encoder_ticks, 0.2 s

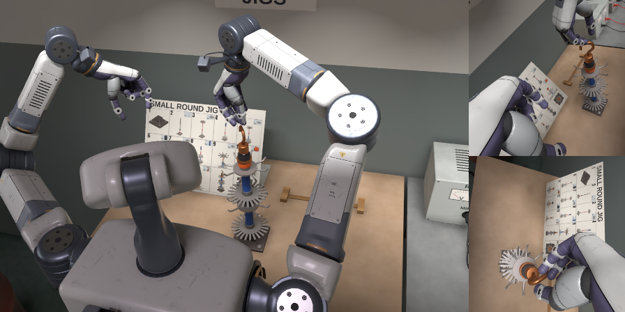R joints 122 11 -92 69 118 -93 1, 512 9 441, -21 -37 -91, 45 79 -42, 14, tips 15 33 125, 21 61 125, 4 61 125, -12 62 121, -28 64 109. L joints 93 58 -42 99 108 -100 19, 457 253 479, -15 -21 -97, -80 60 0, 36, tips 15 -12 125, 15 -82 125, 7 -44 74, -10 -41 66, -21 -39 60. Torso joints 691. Base. Camera -361 -301 1075, 73 27 -63, 29 -95 -8
3436,2173,1005,2834,3391,991,2061,14,15,33,125,21,61,125,4,61,125,-12,62,121,-28,64,109,3109,2709,1570,3177,3279,908,2265,36,15,-12,125,15,-82,125,7,-44,74,-10,-41,66,-21,-39,60,691,0,0,2048

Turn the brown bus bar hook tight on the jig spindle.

3394,2162,1068,2814,3403,938,1730,13,15,33,125,21,61,125,4,61,125,-13,62,121,-28,64,109,3107,2710,1571,3179,3279,910,2265,37,15,-12,125,15,-82,126,7,-44,74,-10,-41,66,-21,-39,60,693,0,0,2048
